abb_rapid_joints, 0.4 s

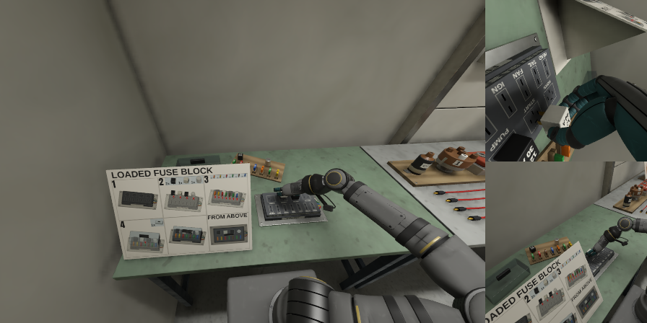R joints 112 59 104 128 -20 45 -103, 410 -49 83, 57 -1 -82, 1 100 0, 24, tips 13 22 104, 18 58 105, 3 58 105. Torso joints 471. Base. Camera 23 151 592, 75 -7 -66, -9 -100 0
MoveAbsJ [112.3,59.4,104.0,128.0,-20.0,44.8,-102.8], vmax, fine, tool0;
g_MoveTo 23.7;
Set_thumb [12.7,21.7,104.3];
Set_index [17.9,57.7,105.1];
Set_middle [3.3,58.4,104.8];
Set_torso [471.0];
Set_base [0.0,0.0,0.0];

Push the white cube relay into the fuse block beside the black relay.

MoveAbsJ [111.7,61.0,101.9,128.3,-20.5,44.3,-104.2], vmax, fine, tool0;
g_MoveTo 8.8;
Set_thumb [13.6,32.2,101.9];
Set_index [17.7,50.9,103.6];
Set_middle [3.4,54.8,103.8];
Set_base [0.1,0.0,0.0];
